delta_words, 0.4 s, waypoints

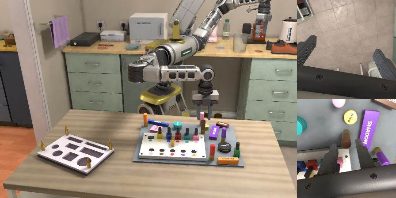R 233 644 1202, 0 100 0, 100 0 -1, 35. L 658 411 1800, 0 100 0, 61 0 79, 110. Base. Camera 738, -1 42 91, 100 2 0

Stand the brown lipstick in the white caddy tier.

R down 27 tipaway 0 L right 0
